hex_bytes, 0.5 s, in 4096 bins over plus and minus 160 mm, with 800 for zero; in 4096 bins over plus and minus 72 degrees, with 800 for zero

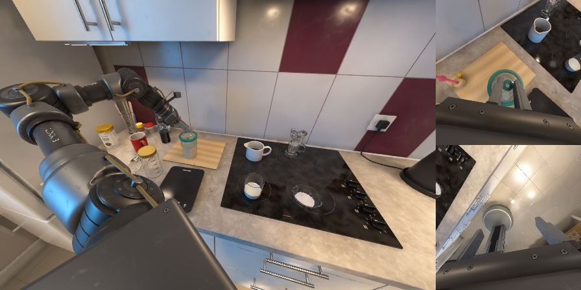R 460 169 -77, 0 100 0, 64 0 -77, 110. L -148 343 609, 58 79 22, 35 0 -94, 21. Base. Head 50 36. Camera 519, 0 59 81, 100 0 0

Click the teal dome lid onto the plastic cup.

80080080080080080000079880787E800800800DC1800800800800800
